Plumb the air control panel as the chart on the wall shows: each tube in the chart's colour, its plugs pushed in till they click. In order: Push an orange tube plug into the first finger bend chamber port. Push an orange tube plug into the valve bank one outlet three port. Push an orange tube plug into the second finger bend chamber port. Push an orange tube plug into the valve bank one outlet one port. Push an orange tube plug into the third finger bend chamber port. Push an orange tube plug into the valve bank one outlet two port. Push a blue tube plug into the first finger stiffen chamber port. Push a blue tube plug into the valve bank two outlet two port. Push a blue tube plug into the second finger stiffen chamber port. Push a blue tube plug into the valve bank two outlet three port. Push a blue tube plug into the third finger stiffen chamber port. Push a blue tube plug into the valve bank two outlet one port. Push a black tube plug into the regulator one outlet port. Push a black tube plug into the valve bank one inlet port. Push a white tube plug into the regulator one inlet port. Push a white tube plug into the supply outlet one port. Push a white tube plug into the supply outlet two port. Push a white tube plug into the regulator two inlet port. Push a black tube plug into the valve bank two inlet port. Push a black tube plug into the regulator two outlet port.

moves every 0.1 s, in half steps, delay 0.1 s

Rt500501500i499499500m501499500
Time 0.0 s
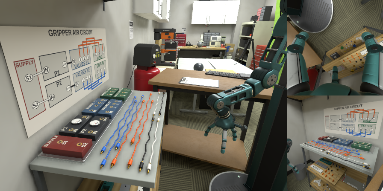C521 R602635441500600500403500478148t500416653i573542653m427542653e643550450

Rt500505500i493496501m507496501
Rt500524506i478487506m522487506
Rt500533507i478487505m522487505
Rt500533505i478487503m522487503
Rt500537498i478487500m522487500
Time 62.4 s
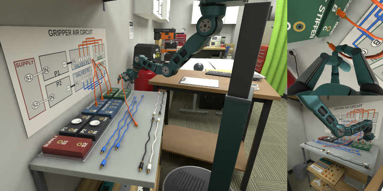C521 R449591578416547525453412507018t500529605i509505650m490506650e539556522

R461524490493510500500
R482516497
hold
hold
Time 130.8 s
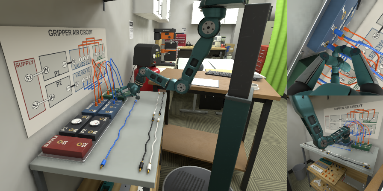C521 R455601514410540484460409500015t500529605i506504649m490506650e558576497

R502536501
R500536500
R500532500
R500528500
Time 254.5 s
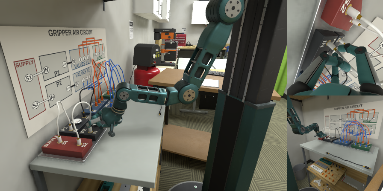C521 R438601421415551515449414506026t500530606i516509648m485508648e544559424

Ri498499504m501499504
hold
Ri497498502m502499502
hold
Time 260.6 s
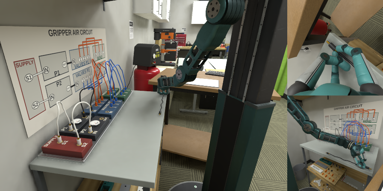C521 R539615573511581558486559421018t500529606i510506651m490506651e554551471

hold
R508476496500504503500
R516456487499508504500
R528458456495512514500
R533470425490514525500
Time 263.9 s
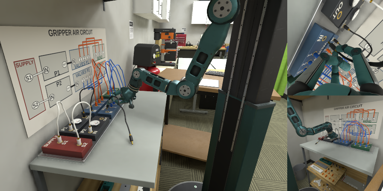C521 R449595474412548500452412498018t500530606i510506650m490506651e548560442

hold
hold
R500500500500500497500
R498498499496502488500
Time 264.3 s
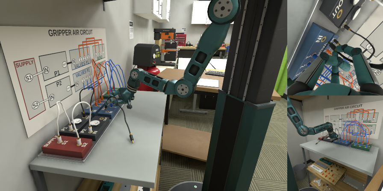C521 R448596474412548500452412498018t500530606i510506650m490506651e548560442

R497494500493504478500
R497494500492506473500
R496494502493506471500
R494494501492506470500
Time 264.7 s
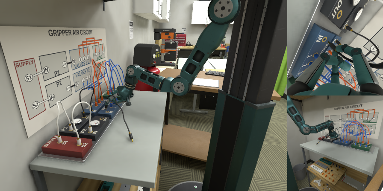C521 R448595474419559500441419502018t500529606i510506650m490506651e542557444

R497494500492504473500
R500496500494502484500
R500498500
hold
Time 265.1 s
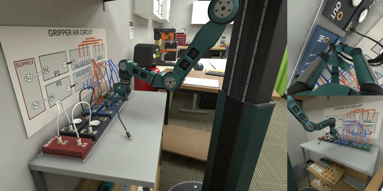C521 R447595474431572500428431508018t500530606i510506650m490506651e533552447

hold
hold
hold
hold
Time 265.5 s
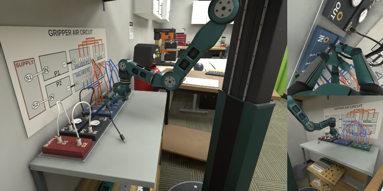C521 R448595474431572499428431508018t500529606i510506650m490506651e533552448

hold
hold
hold
R503508500503498507500
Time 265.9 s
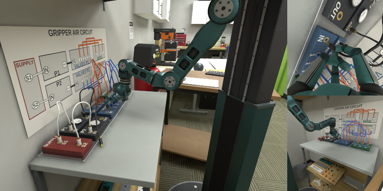C521 R447595474431572499428431508018t500530606i510506650m490506651e533552448

R503516500505496511500
R503516500503498510500
R500510500
R500512500
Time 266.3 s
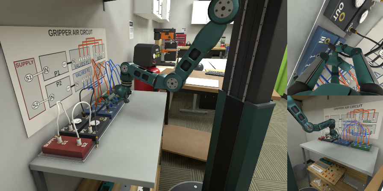C521 R448597474427568500432427505018t500530606i510506650m490506651e537554446

R500514500
R500516500
R503520500
R504520498500500497500
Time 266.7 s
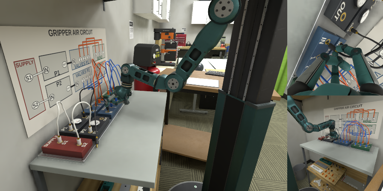C521 R447598474426567500433426505018t500530606i510506650m490506650e537554446

hold
hold
hold
R504508498
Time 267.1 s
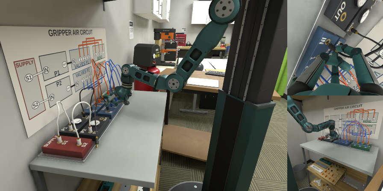C521 R447598474425567500433425505018t500530606i510506650m490506650e537555446

R504496498
R503488500
R500484500
R500486500
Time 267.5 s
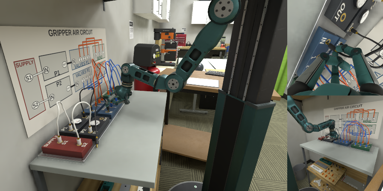C521 R448597474427568500432427505018t500529606i509505650m490506650e537555446

hold
hold
hold
R498504499498502510500
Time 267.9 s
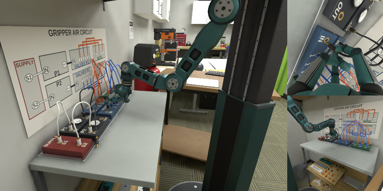C521 R448596474427568500432427505018t500530606i509505650m490506650e537554446

R500506500497502522500
R503508500496502527500
R503506500496502524500
R501508498497502515500
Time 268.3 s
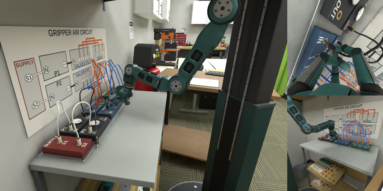C521 R448597474418557499443418508018t500530606i509505650m490506650e543558445

R498512499
R498514499
R500514500
R503516500500500500500
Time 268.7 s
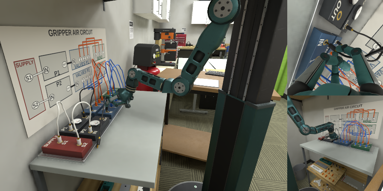C521 R447598474415553500447416509018t500530606i509505650m490506650e545558444

R504520498
hold
R500520497
hold
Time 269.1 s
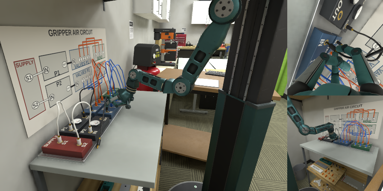C521 R448599474414552500449415509018t500530606i510506650m490506650e545558444

hold
hold
hold
R501508498
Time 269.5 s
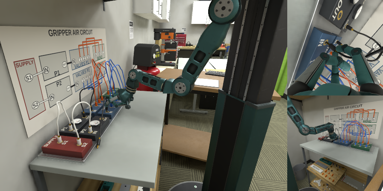C521 R447599474414551500449414508018t500529606i510506650m490506650e545558444

R501496498
R498488499
R498484499
R500486500
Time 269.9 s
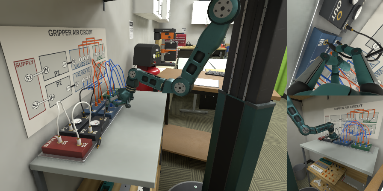C521 R447597474415553500447416509018t500530606i510506650m490506650e545558444

hold
hold
hold
hold
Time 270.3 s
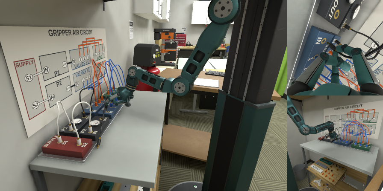C521 R448596474415553500447416509018t500530606i510506650m490506650e544558444

hold
R500500500499502492500
R500500500497504483500
R498500499497504481500
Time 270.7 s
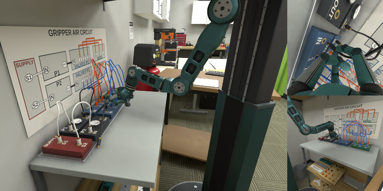C521 R447596474417556500444418510018t500530606i510506650m490506650e542557445

R497504500495502482500
R499508502496500488500
R500510500
R503512500
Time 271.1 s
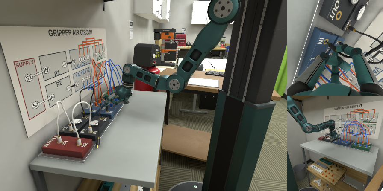C521 R447597474424564500436424512018t500530606i510506650m490506650e538555446

R501512498
R500514500
R501516498
R501514498
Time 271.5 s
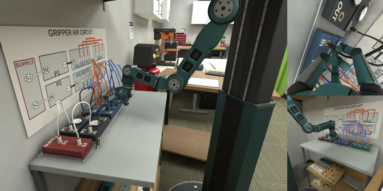C521 R447600474423564500436424512018t500529606i510506650m490506650e538555446

hold
R500506500
hold
hold
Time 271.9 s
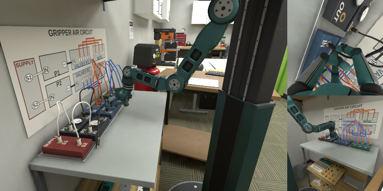C521 R447600474423564500436424512018t500530606i510506650m490506650e538555446

hold
hold
R501512498
R501518498
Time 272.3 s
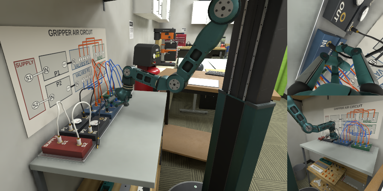C521 R447600474423564500436424512018t500530606i510506650m490506650e538555446

R501526498
R501534498
R502538497t500500498
R501536498
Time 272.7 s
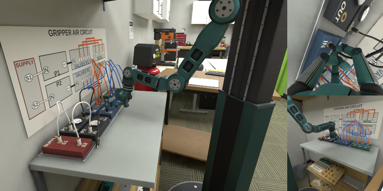C521 R447602474423563500437423512018t500529606i510506650m490506650e539555446

Rt500500499
R501530498t500500501
R501512498
R501494498
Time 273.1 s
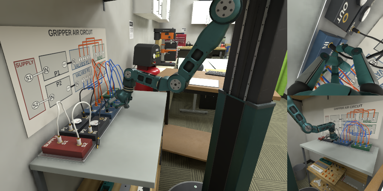C521 R447602474422563500438423512018t500530605i510506650m490506649e539555446

R498492499
R498494499
R501494498
hold
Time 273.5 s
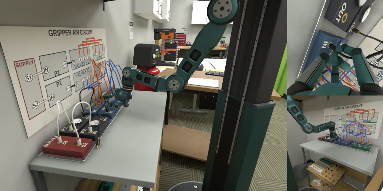C521 R447602474424565500435425513018t500529606i510506650m490506650e538555446

hold
Rt500500499i509505499m491505499
hold
Rm491505498
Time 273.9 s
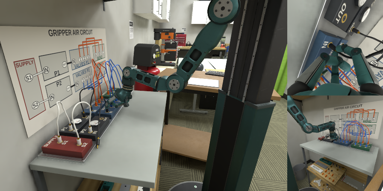C521 R447601474424565500436425512021t500530605i512507649m488507649e538555446

Rt500500501i506504501m495503501
Rt500500502i500500502m500500503
Ri498499502m502499503
Ri497498502m503498502
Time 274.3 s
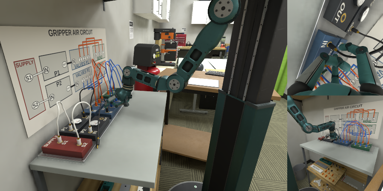C521 R447601474424565500436424513032t500530606i518511651m481511651e538555446

hold
hold
hold
R522494493498502499500
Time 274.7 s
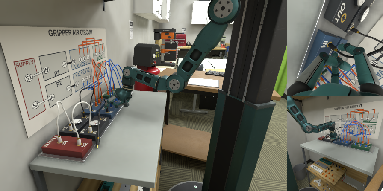C521 R447601474424565500436424513028t500530607i516509652m484509652e538555446

R543488481497506498500
R550490450491514496500
R547494416483520493500
R539496395474526489500
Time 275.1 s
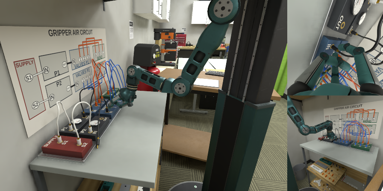C521 R457599464426567502435428524027t500530607i516509652m484509652e547560440

R527496392468528487500
R516498394465530488500
R509498396463530486500
R507502395461530485500
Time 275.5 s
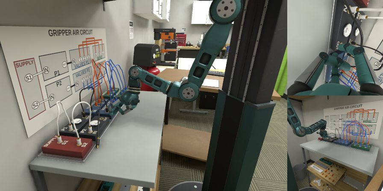C521 R461599444432573501437441550027t500530607i516509652m484509652e551561435

R504504393461530485500
R495508392461530485500
R487506396463530484500
R472504414467526484500
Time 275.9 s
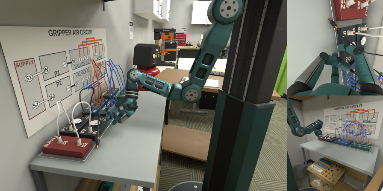C521 R462600419442581494447468579027t500530607i516509652m484509652e550562430

R461504434470522487500
R464516460481514492500
R477524481491506496500
R489518495
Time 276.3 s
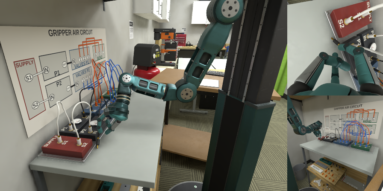C521 R455603409447584489455483588027t500530607i516509652m484509652e544560429

hold
R500500500
hold
R499502502
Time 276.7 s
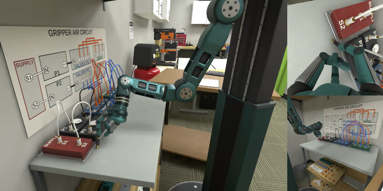C521 R455604409447584489455483588027t500530607i516509652m484509652e543559429

R490512503
R481522503502500501500
R478524504
R481522506
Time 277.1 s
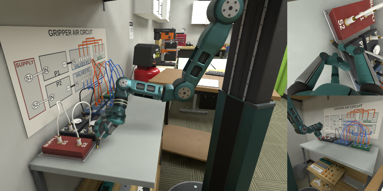C521 R452607410447584489455483587027t500530607i516509652m484509652e542559429

R483516507
R485510507
R492506504
hold
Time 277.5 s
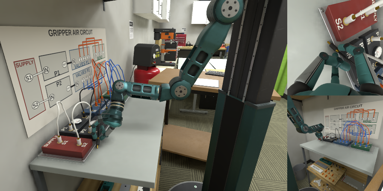C521 R449610411446584489455483587027t500530607i516509652m484509652e538557430

hold
hold
Ri491495501m509495501
Ri482490490m517490491
Ri481489489m518489489
